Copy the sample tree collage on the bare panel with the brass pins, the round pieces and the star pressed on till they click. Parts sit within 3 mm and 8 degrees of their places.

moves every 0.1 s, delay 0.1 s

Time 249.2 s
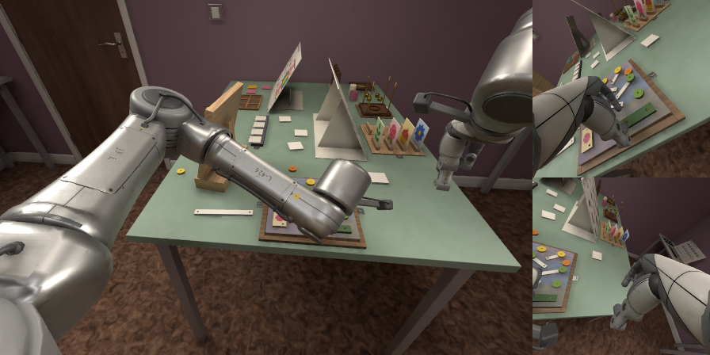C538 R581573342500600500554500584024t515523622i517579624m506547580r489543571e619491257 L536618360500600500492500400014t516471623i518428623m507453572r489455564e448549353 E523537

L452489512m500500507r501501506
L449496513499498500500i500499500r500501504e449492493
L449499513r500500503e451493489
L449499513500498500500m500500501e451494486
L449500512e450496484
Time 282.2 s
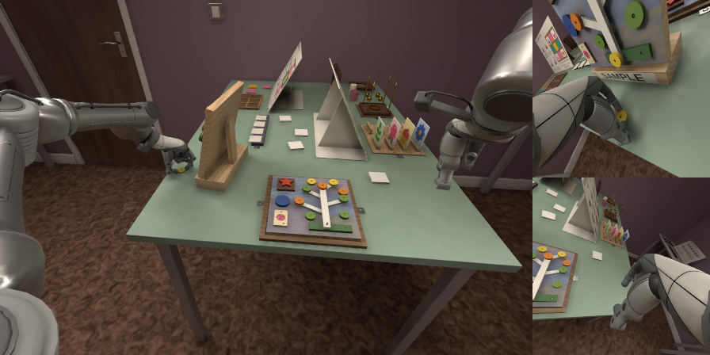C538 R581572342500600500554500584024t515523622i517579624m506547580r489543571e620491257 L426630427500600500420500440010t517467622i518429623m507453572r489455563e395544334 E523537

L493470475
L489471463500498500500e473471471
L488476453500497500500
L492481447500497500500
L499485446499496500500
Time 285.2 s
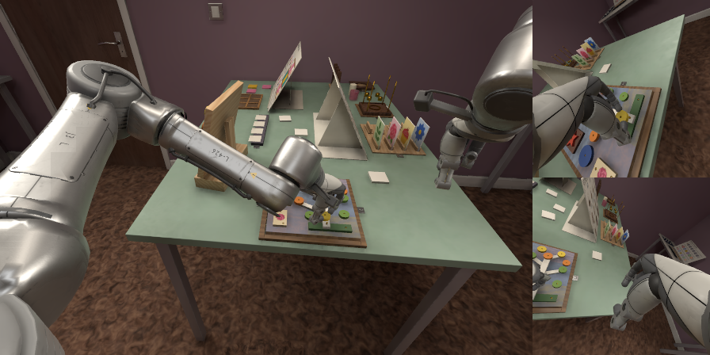C538 R581572342500600500554500584024t515523622i517579624m506547580r489543571e619491257 L539617359500600500424499435010t517467622i518429623m507453570r489455562e434540351 E523537

L502502498
hold
hold
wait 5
L499500500
hold
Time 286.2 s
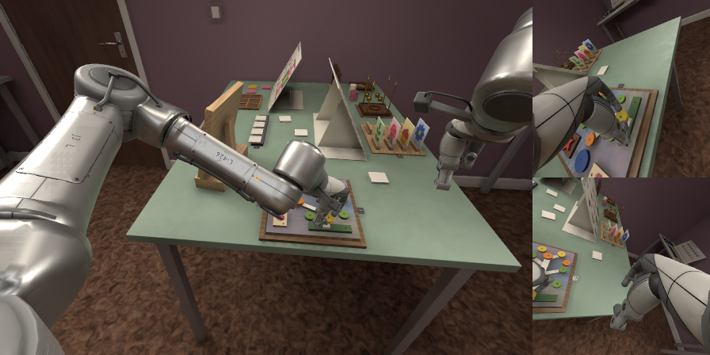C538 R581572342500600500554500584024t515523622i517579624m506547580r489543571e620491257 L539618359500600500424500435010t517467622i518429623m507453570r489455562e434541351 E523537

hold
L499499499
hold
Lt499496499m500499499r500499499
L500502499501501500500t499496499
L500505498t499496499
L500505498t499496499
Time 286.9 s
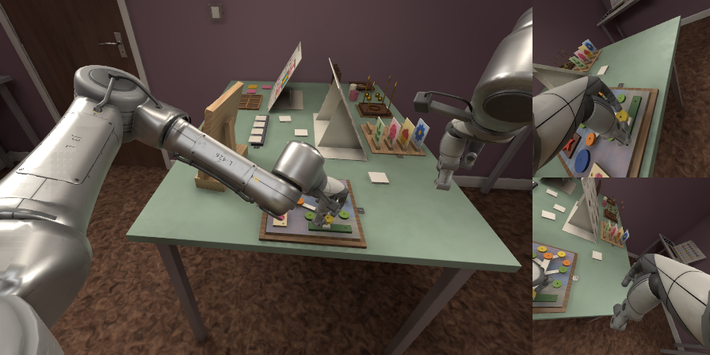C538 R581572342500600500554500584024t515523622i517579624m506547580r489543571e620491257 L539620359500600500423500436011t517467622i518429623m507452569r489454561e434542351 E523537

L499504499t499496499
L500503500t499496499
L500503501t499496499
L500504500t499496499
L500505499t499496499
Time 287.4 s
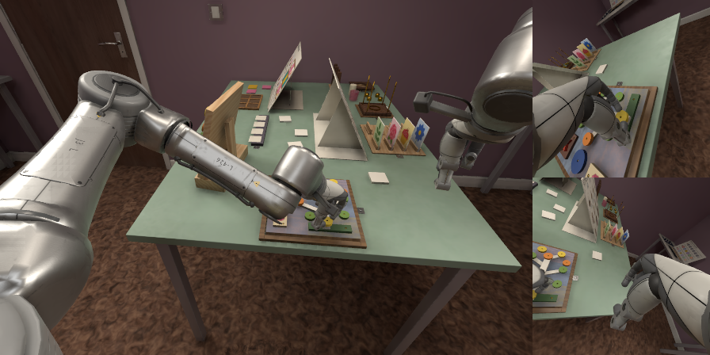C538 R581572342500600500554500584024t515523622i517579624m506547580r489543571e620491257 L539622359500600500423500436011t517468622i518429623m507452569r489454561e434544352 E523537

Lt499496499
Lt499495499
Lt499495499
Lt499495499
Lt499497499
Lt500499500i500501500
Lt500501500i500499500
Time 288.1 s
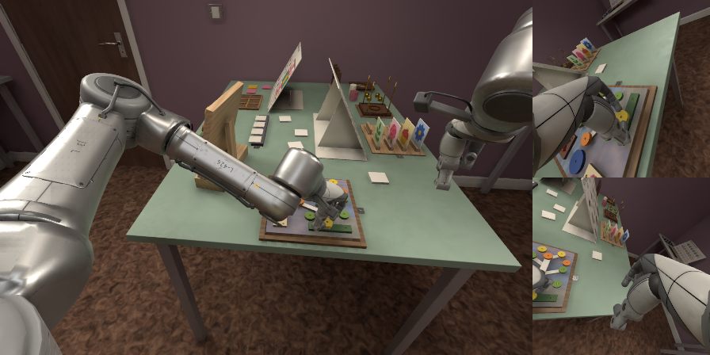C538 R581572342500600500554500584024t515523622i517579624m506547580r489543571e620491257 L539623359500600501423500436010t517467622i518429623m507452569r489454561e435545352 E523537

hold
Lt500501500i500499500
Lt500501500i500499500
Lt500503500i500497500
Lt499507500i499494500m500501503r500501503
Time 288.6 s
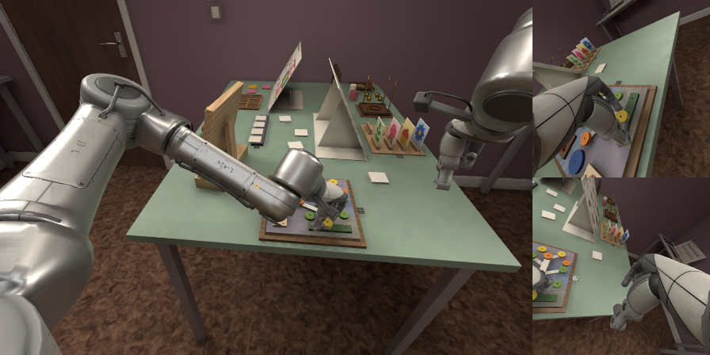C538 R581572342500600500554500584024t515523622i517579624m506547580r489543571e620491257 L539623359500600500423500436014t516470622i518426623m507452569r489454561e434545352 E523537

Lt499506500i499496500m500501506r500501505
Li499499500m500500507r500501506
Lm500500507r500501506
Lm500500505r500501505
L500498499r500501503
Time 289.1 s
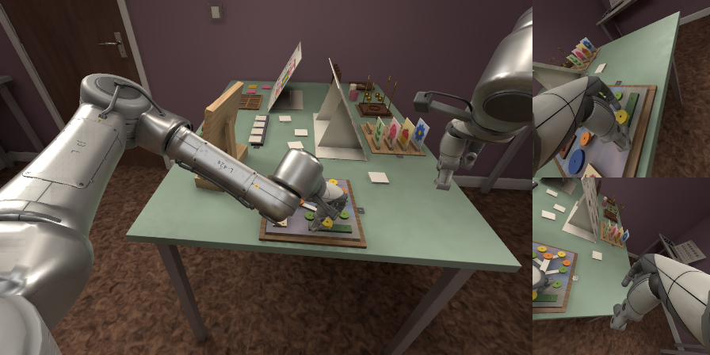C538 R581572342500600500554500584024t515523622i517579624m506547580r489543571e620491257 L539623359500600500423500436021t515475622i517423623m507453579r489456570e434545352 E523537

L500496499
L499494499
L499492499
L500491499t500498500i500501500
L500493500t501495500i501505500
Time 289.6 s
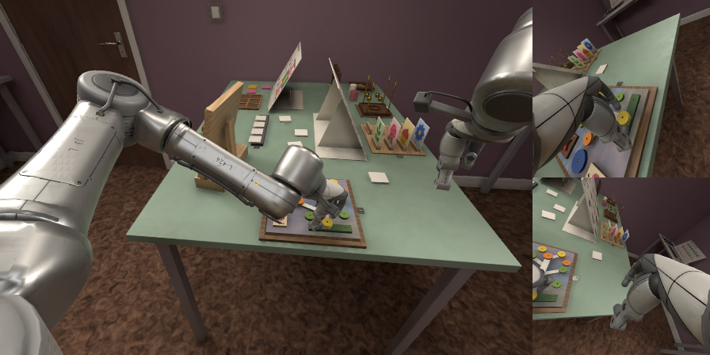C538 R581572342500600500554500584024t515523622i517579624m506547580r489543571e620491257 L539620359500600500423500436020t516475622i517424623m507453580r489456571e434543351 E523537

L500496501t501492500i501508500
Lt501495500i501504500
L499500500t500496500i500504500
Lt500499500i500501500
Lt500496499i500504499m500500498r500500498
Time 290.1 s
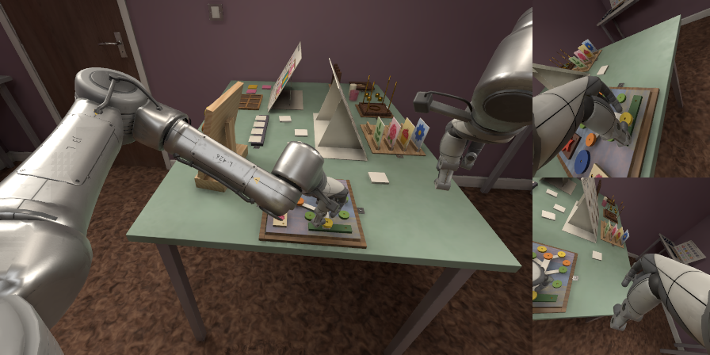C538 R581572342500600500554500584024t515523622i517579624m506547580r489543571e620491257 L539620360500600500423500436008t517467622i518432623m507453579r489456570e434543351 E523537

L500499499t500498500i500502500m500500501r500500501
Lm500500501r500500501
hold
L500500499t500497500i500504500
Lt501496500
L500501499t501496500i501505500
Lt501496500i501505500
L500501499t501496500i501505500
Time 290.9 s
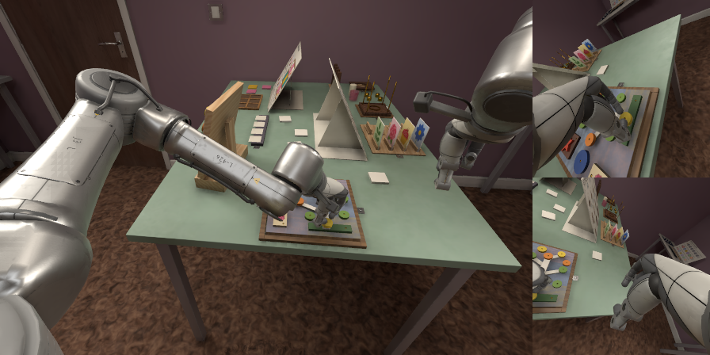C538 R581572342500600500554500584024t515523622i517579624m506547580r489543571e620491257 L539620359500600500423500436001t518462622i519436624m507453580r489456571e434543351 E523537

L499502499t500496500i500505500
L499505499t501496500i500505500
L499507499t500496500i500505500
L499511499t501496500i500500501e503507501
L499515499t500498499i500501499e505509501
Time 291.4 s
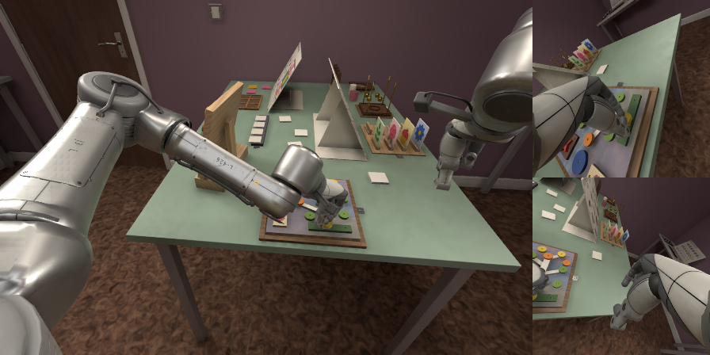C538 R581572342500600500554500584024t515523622i517579624m506547580r489543571e620491258 L539621360500600501423501436000t518458622i520443623m507453580r489456571e434545352 E523537

L499518499t501495498i501504498m500500497r500500497
L499520499499500501500t501493498i501506498
L498520498t501492499m500500496r500500497
L498519498t500493500m500500497r500500497
Lt500493500m500500497r500500497
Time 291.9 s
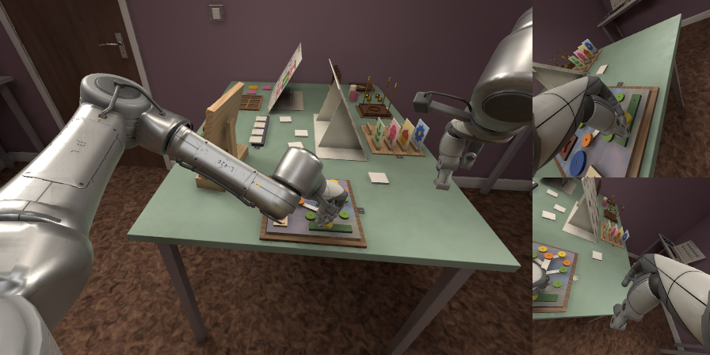C538 R581572343500600500554500584024t515523622i517579624m506547580r489543571e620492259 L540622361501600501423501436000t519457620i520444620m507453576r490456568e435545353 E523537

Lt500493500m500500497r500500497
L498517497t500493500m500500497r500500497
L498506497
L496494498t500493500m500500497r500499497
L488486502t500495499m500500497
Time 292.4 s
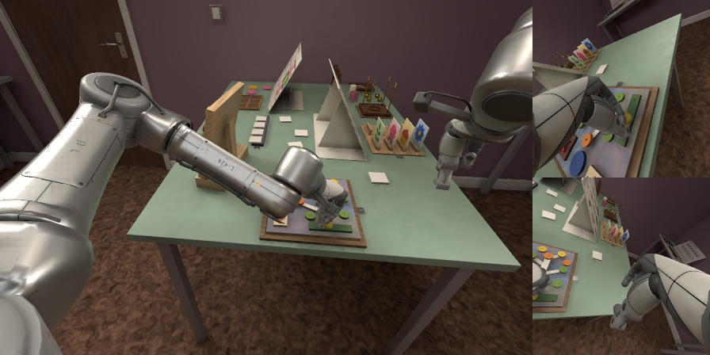C538 R581572343500600500554500584024t515523622i517579624m506547580r489543571e620492258 L540621360500600500423500436000t519455621i520443621m507453572r490456564e434544352 E523537

L478482506t500496499
L464483512t499503502i500496502m500500501r500500501e468482490
L454487518t496517505i497480506m500502504r500501506
L450487521t494530506i496470506m500500507
L450486521t495526504i497474505m500500507r500501506
